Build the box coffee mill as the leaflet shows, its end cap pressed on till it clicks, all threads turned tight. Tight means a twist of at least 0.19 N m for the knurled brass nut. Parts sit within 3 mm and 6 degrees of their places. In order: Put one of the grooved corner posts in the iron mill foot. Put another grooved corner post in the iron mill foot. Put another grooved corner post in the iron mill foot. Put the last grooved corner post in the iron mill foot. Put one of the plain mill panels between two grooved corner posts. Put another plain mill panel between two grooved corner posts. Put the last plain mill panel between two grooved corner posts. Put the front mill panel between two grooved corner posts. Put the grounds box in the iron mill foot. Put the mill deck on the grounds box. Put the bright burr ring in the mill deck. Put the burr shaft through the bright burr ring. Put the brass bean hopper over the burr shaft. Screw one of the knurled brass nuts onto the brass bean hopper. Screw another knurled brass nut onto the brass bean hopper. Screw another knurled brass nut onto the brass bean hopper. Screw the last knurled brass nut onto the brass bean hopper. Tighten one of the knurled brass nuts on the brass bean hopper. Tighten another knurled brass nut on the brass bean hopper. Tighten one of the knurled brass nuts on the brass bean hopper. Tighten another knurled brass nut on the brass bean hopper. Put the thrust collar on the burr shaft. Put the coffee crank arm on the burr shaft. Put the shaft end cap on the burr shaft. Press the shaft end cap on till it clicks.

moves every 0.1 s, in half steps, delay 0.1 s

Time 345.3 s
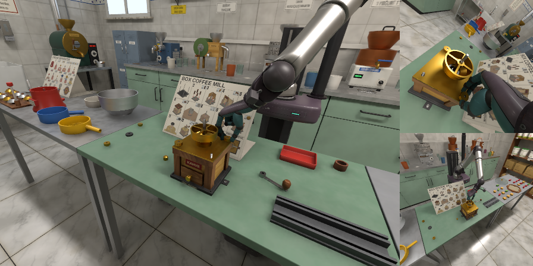C527 R527571387500600500418500558016t515531624i524562625m507562625r490540560l479539554e608464414

R499500504500574500500r500501497l500501498
R499500504500582500500
R499500504500584500500
R499500504501582498500r500501499l500501499
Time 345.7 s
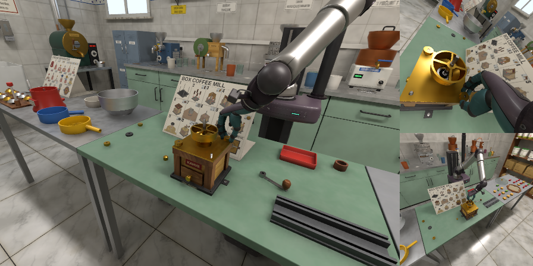C527 R527571386499600499453500588016t514531624i524562625m507562625r490541557l479540552e604471406

R499500504501582498500
R499500504501576498500
R501500504501544498500r499501499l500501499
R501500504501508498500
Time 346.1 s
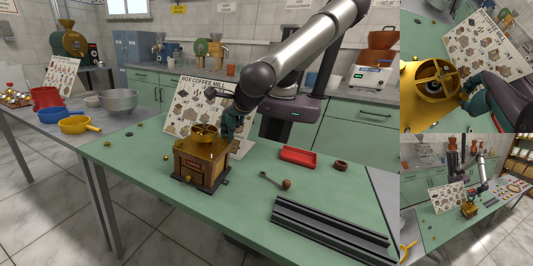C527 R527571386500600500494500600016t512531624i524561625m507562625r490542556l478541551e597478401

R501500504500490500500t509529488r499501499
hold
R501500504
hold
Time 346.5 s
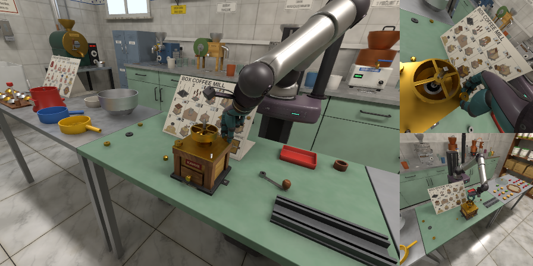C527 R527571386500600500489500599016t513531624i524561625m507562625r489543556l478542551e598477401

hold
R499498504500468500500t504516495i499493498m499492497
R499498504500434500500t499500500i500499500m500499500
R499498504500410500500t500498500i500502500m500502500e541450542
R499498504500404500500t499496500i500504500m501505500
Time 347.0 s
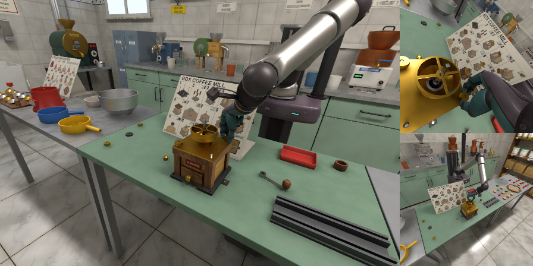C527 R527570387500600500467500594018t514529624i524562625m507562625r489543556l478542551e603472405

R499500502500402500500i500505500m500505500
R501500503500406500500i500503500
R502498501500434500500
R502498501t500499500r500499502l500499501
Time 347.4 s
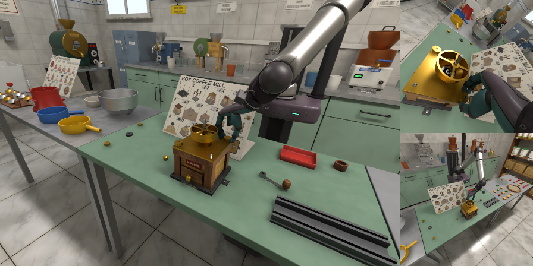C527 R527571387500600500421500561026t513526624i524566625m507567625r489543556l478542551e607464414

Rt501500500i500501500r501497503l500500503
Rr500500505l500499504
Rr500499504l501498506
Rt501505500i500496500m500495500r500500507l501498506
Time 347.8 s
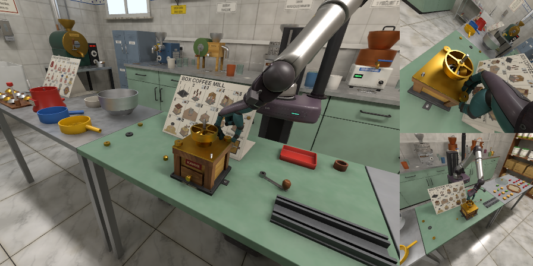C527 R527570387500600500416500555027t514525624i524567625m507567625r490541560l478541554e608463415

Rr500499506
hold
Rt501499500i499496500
Rt501505499i499498500m499497499
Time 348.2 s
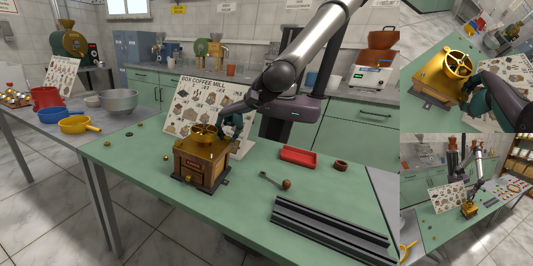C527 R527570387500600500416500555020t515528624i524563626m507563625r490540566l478539559e608463415

Rt502517495i498493498m499492497r500500498l501500498
Rt503528489i498488495m499487494r500500497
Rt503530488i498486495m499486494l501500497
Rt503530488i498485495r500500497
Rr500500497l501500498
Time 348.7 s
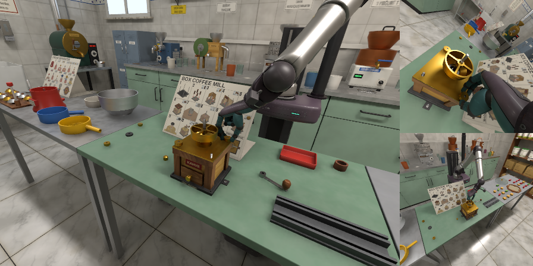C527 R527571386500600500416500555016t515531624i524562625m505561625r490540563l479540557e608464414

R499500504l500500498
Rt502529488r500500497l500500498
R499500504500504500500
R499500504500526500500r500501497l500501498
R499500504500554500500
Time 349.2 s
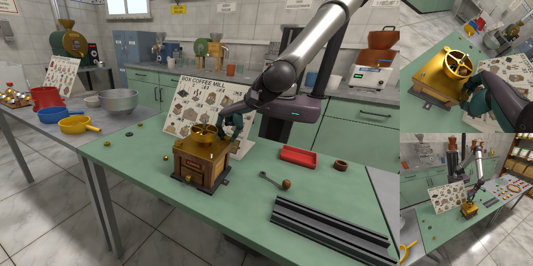C527 R527571386500600500417500556016t515531624i524562625m505561625r490540560l479540554e608464414

R499500504500572500500
R499500504500580500500r500501498l500501498
R500500506500582500500
R502500507501584498500t509529489i497488495m500485493
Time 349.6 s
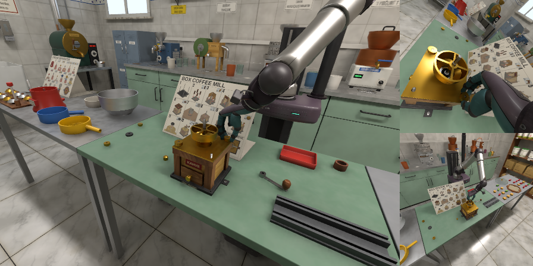C527 R527571386499600500447500585015t509531623i524560625m505562625r490541557l478541552e604471406

R502500507499584497500t511529489r500501499
R503500505499578497500
R503500505501544498500
R503500505501508498500t514529488i497488495r499501499
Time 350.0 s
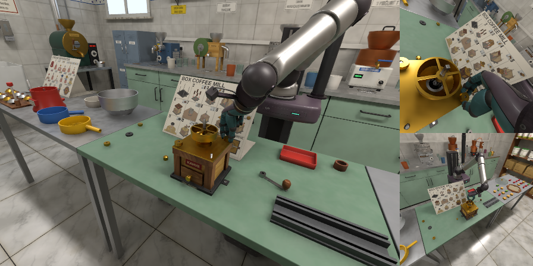C527 R527571387500600500492500600014t508532623i524560625m505561625r490542556l478541551e597477401

R499498504500490500500
Ri497486494m500488494
hold
hold
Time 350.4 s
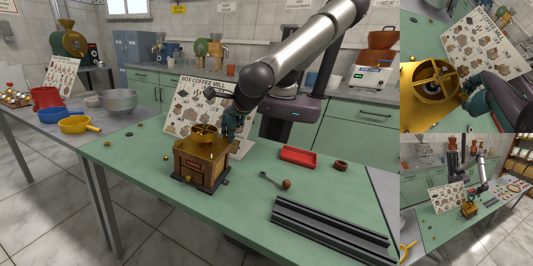C527 R527571387500600500489500599014t509532623i523561625m506560624r490543556l478541551e598477401

Rt507515496i499492498m500494498
Rt500501500i501500500m499500500
Rt500498500i500502500m500502500
Rt500496500i500504500m500504500
Rt503490500i500511500m500511500r500499502l500499502
Rt506490500m500512500r500498506l501498503
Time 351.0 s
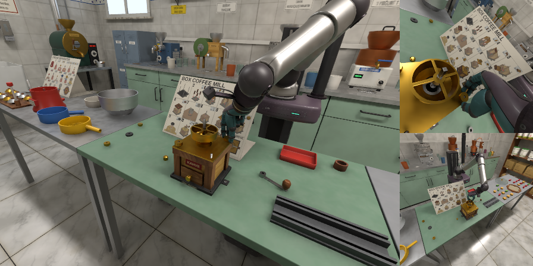C527 R527571387500600500490500599021t508528624i524564625m506563625r490543556l478541551e598477401

Rt506493500i500507500m500508500r500499504l501498505
Rt504498500r501498504
Rt501501501r500499505
Rt500501501l500500502
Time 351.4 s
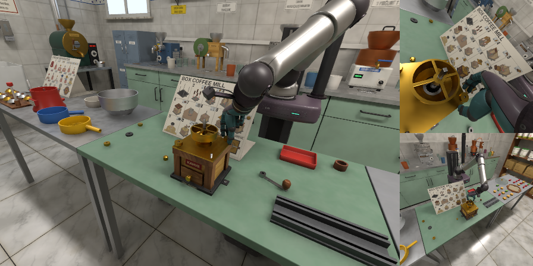C527 R527571387500600500490500599039t515519624i524573625m506573625r490540561l479539556e598477401

Rr500501503
Rr500500502l500500502
hold
Rr500500501l500500502
R499486502l501500501
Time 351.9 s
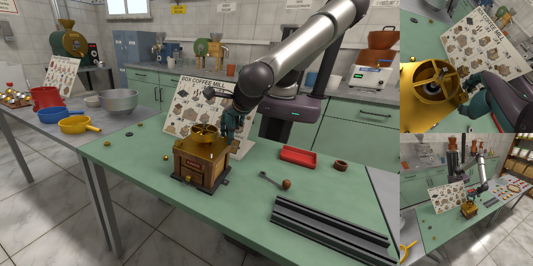C527 R527571387500600500490500599038t515520625i524573625m506573625r490540566l478539559e598477401

R499460502
R499426502
R499398504
R501392504
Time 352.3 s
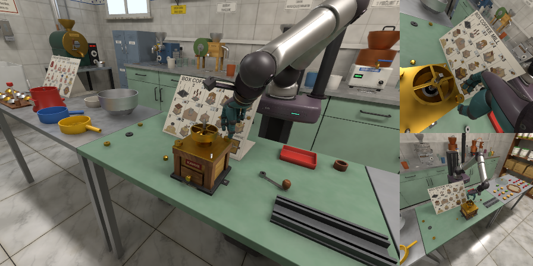C527 R527560387500600500490500599038t515520625i524573625m506573625r490540566l479539559e599472405

R499406504
R499434502
R499466502
hold
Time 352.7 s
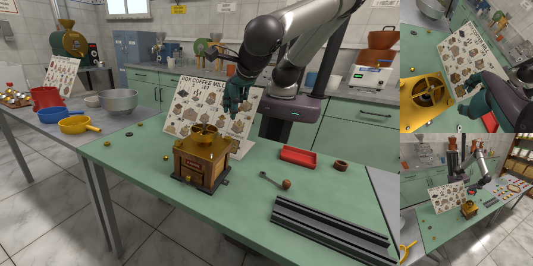C527 R527547387500600500490500599038t515520625i524573625m506573625r490540566l479539559e600468409

hold
hold
B500497500
B499490500
B497480500
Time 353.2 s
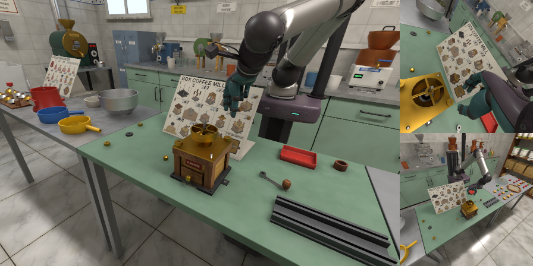C527 R527547387500600500490500599038t515520625i524573625m506573625r490540566l479539559e599468410

B495469500
B493459500
B492450500
B491443499
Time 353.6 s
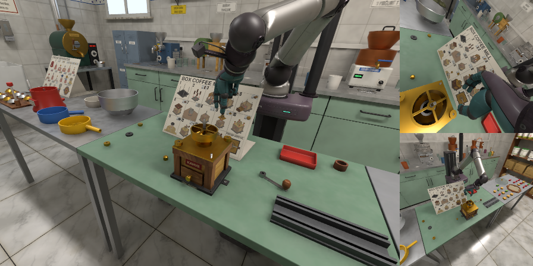C527 R516547396500600500490500599038t515520625i524573625m506573625r490540566l479539559e586468421

B491437499
B490433500
B490431500
B489431500
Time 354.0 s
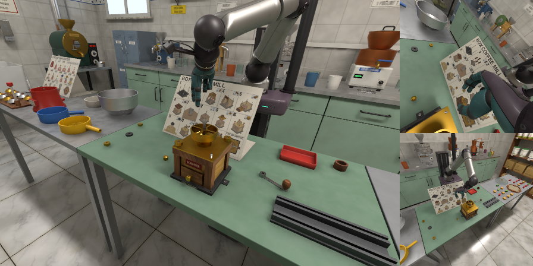C527 R494547413500600500490500599038t515520625i524573625m506573625r490540566l479539559e564468438

B490433500
B490436500
B491441499
B492448499
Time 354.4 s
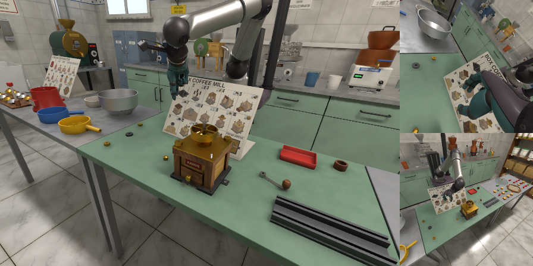C527 R472547431500600500490500599038t515520625i524573625m506573625r490540566l479539559e543468455

B493456500
B495465500
B496475500
B498486500
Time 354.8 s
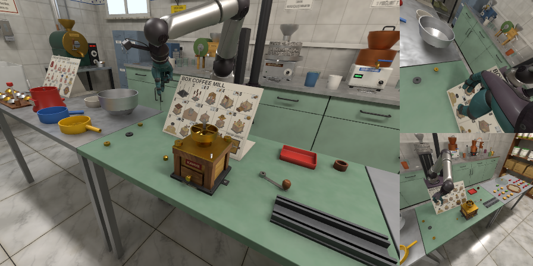C527 R458547442500600500490500599038t515520625i524573625m506573625r490540566l479539559e531468465

hold
hold
hold
hold
